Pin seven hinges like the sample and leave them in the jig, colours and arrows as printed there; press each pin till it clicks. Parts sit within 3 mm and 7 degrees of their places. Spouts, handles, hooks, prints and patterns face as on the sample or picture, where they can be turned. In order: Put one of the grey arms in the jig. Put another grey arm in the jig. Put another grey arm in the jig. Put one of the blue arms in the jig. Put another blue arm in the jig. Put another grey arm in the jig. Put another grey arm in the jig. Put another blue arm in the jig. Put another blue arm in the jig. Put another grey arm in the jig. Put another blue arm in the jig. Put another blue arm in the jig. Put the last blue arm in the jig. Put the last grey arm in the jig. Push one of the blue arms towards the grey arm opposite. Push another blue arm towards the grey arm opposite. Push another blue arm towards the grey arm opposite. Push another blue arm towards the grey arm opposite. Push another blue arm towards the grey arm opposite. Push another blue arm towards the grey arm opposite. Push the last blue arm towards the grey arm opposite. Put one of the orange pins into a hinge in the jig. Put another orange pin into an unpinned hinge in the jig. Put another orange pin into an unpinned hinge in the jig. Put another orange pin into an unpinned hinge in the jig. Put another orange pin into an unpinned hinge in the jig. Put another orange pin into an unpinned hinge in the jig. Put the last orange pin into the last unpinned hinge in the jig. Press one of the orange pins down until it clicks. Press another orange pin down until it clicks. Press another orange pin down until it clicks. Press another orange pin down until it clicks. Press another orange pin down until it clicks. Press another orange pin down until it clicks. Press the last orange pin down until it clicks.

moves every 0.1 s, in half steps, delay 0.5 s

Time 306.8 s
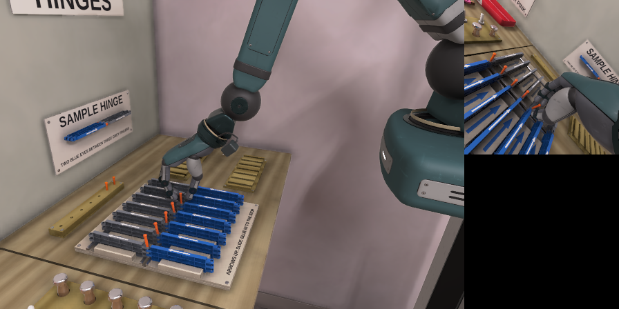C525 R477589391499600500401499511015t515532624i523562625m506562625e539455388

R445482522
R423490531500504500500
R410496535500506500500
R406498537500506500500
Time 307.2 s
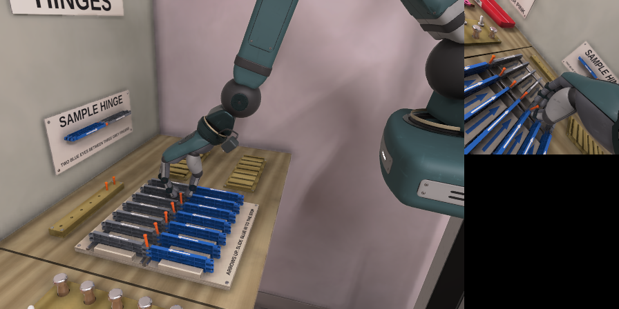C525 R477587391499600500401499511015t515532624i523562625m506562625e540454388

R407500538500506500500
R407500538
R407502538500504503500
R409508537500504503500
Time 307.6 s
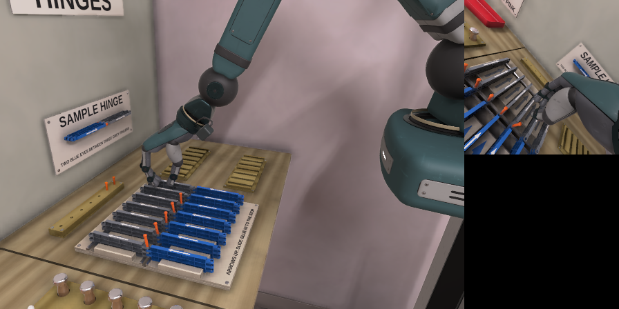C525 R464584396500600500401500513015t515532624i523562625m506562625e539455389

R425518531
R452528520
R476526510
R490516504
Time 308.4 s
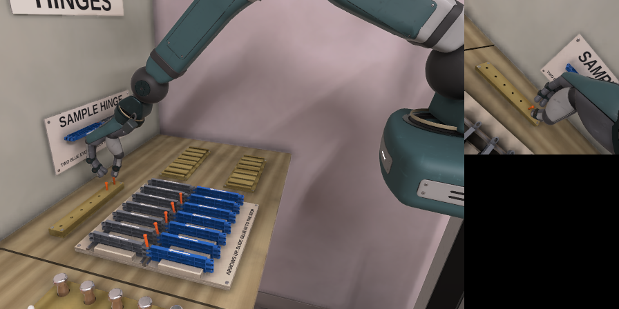C525 R430588409501600500402501518015t515532624i523562625m506562625e525476396

hold
R500500500
hold
R501506501
R500516500
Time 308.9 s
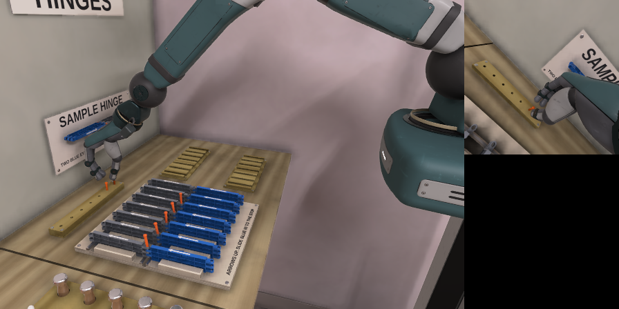C525 R429590410500600500402500518015t515532624i523562625m506562625e523479396

R500522500
R500520500
R500514500
R500508500
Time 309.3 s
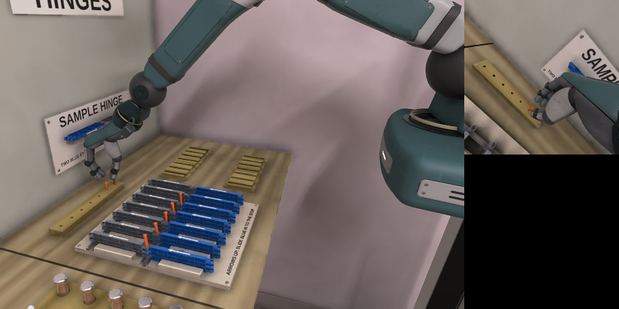C525 R429590410500600500402500518015t515532624i523562625m506562625e523479396

R500506500
hold
hold
hold
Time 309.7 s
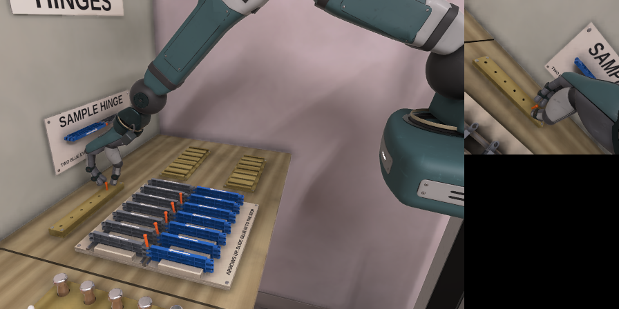C525 R429594410500600500402500518015t515532624i523562625m506562625e522481396

Rt500505500i500495500m500495500
hold
Rt500505500i500495500m500495500
Rt500504500i500495500m500495500
Rt500504500i500495500m500495500
Rt500504500i500495500m500495500
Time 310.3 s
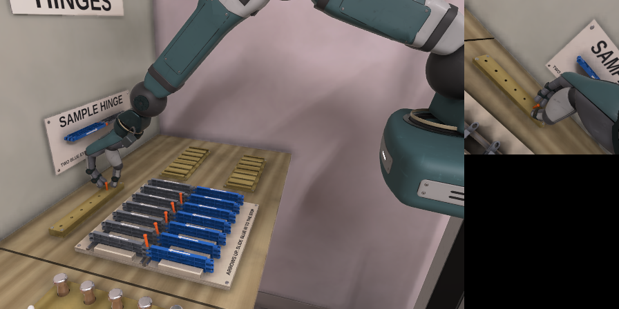C525 R429595410500600500402500518015t515532624i523562625m506562625e522482396

Rt500505500
R500498500t500502499i500498499m500499499
R500494500
R500492500
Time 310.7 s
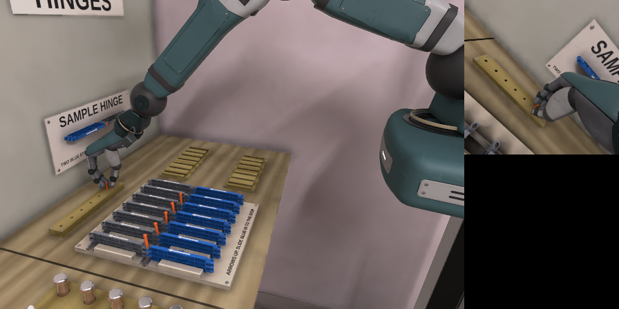C525 R429595410500600500402500518004t515537624i524556626m506556626e522482396

R500486500t500503499m500498499
R500482500
R500476500
R501472501
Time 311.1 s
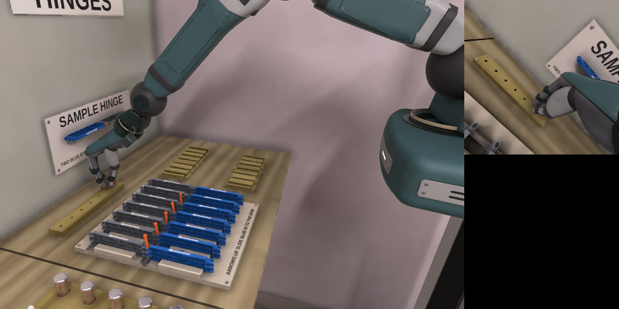C525 R429595410500600500402500518000t515540625i524552626m506552626e522482396

R506462500
R514448497
R538448492
R571460485
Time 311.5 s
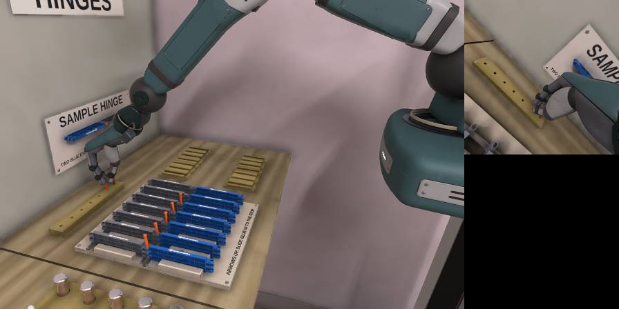C525 R429592410500600500402500518000t515540624i524552625m506552625e523480396

R593478482
R602490479
R604498479
R604500479
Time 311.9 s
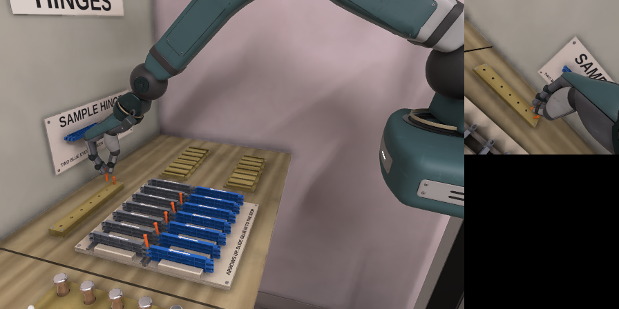C525 R431584409500600500402500518000t515540624i524552625m506552625e526474396

R604502479
R603506480
R587512482
R559520488
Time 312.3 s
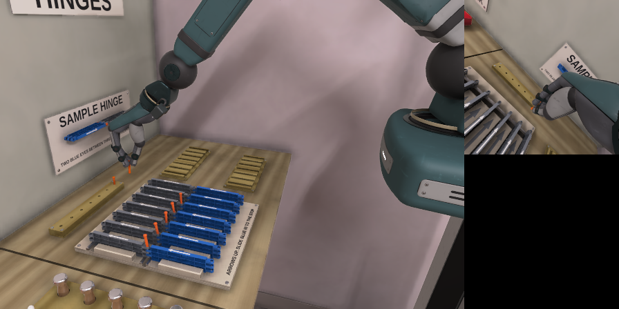C525 R448578406499600500402499518000t515540624i524552625m506552625e535460394

R531520494
R514516497
R508508497
R504504499500500500500
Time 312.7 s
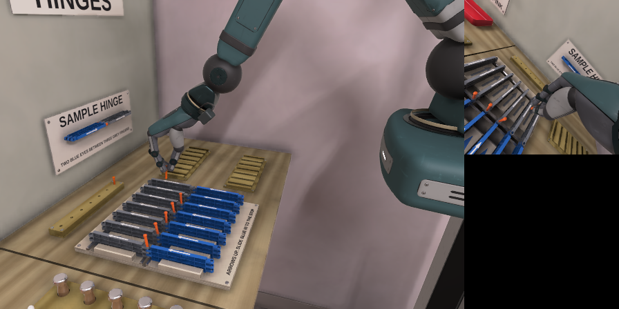C525 R470579401499600500402499518000t515540624i524552625m506552625e545451392

hold
hold
hold
hold
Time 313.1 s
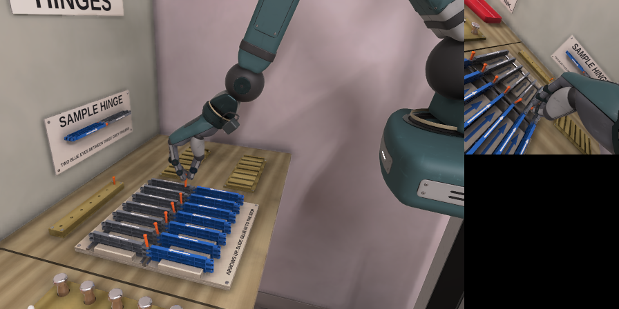C525 R479582399500600500402500518000t515540624i524552625m506552625e545450391

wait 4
R504508499
R508518497
R506518497
R500512500
R499508501
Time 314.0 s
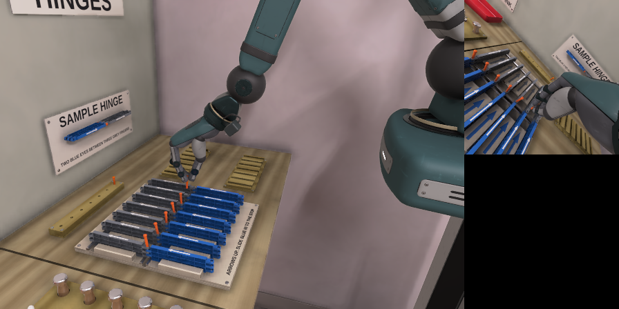C525 R479583399500600500402500518000t515540624i524552625m506552625e545450391

R499508504
R497506503
R499506501
hold
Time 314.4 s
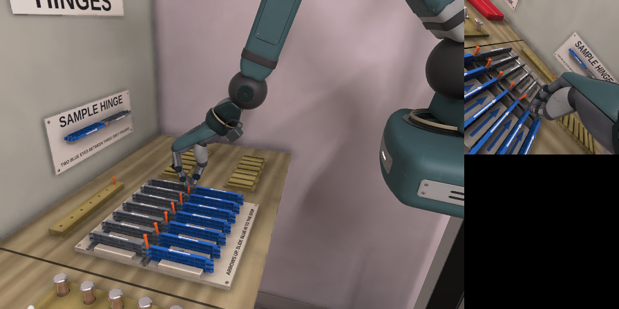C525 R480586399500600500402500518000t515540624i524552625m506552625e544452392

hold
hold
hold
R499502499
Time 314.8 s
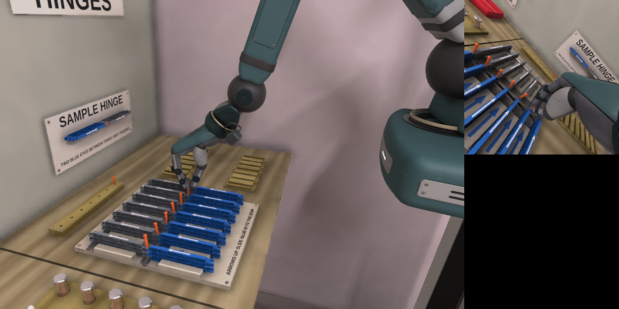C525 R480587399500600500402500518000t515540624i524552625m506552625e542453392

R497504500
R499508501
R500508500
R500508500
R500506500
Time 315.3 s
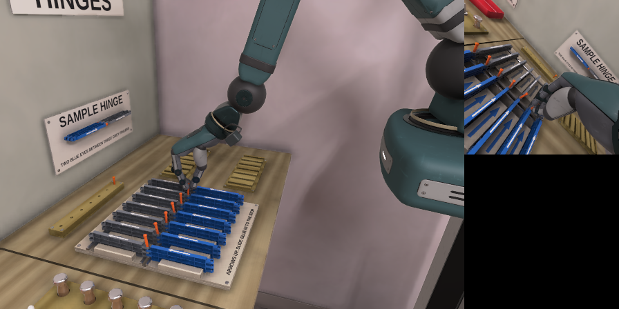C525 R480588399500600500402500518000t515540624i524552625m506552625e542453392

hold
Rt500501500
hold
hold
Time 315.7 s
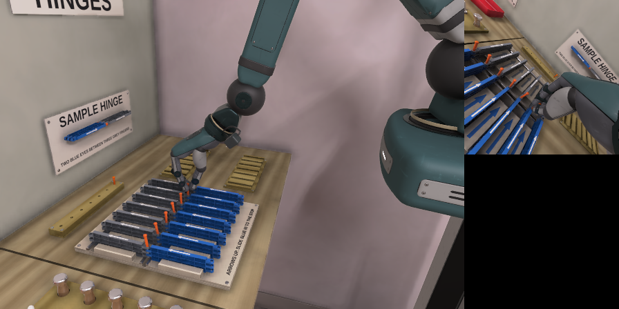C525 R480589399500600500402500518000t515541624i524552625m506551625e541454392

R500498500
R500496500i500499500
R503498500
hold
